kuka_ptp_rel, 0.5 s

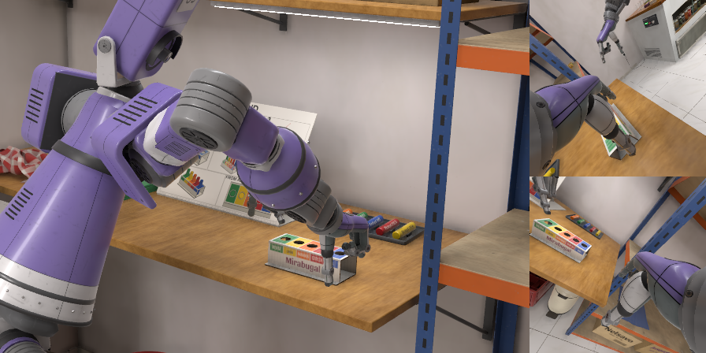R joints 60 123 -66 139 8 -6 86, 355 -353 977, 24 7 -97, 93 26 25, 61, tips 15 -5 125, 15 98 125, 6 44 74, -10 40 66. L joints 102 41 -80 117 93 -52 -18, 402 -29 973, 0 -14 -99, -1 99 -14, 70, tips 15 12 123, 16 -102 125, 6 -44 74, -10 -40 66. Torso joints 426. Base. Camera -629 -1509 1561, 55 79 -27, 83 -56 2

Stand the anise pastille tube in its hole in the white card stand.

R: PTP_REL {A1 0.03, A2 -0.03, A3 -0.07, A4 -0.13, A5 -0.02, A6 0.12, A7 -0.01}
R: GRIP(60.9)
L: PTP_REL {A1 0.03, A2 -0.12, A3 -0.03, A4 -0.06, A5 -0.05, A6 -0.02, A7 0.08}
SET_base({forward 9.4, left -57.9, turn_left -8.94})
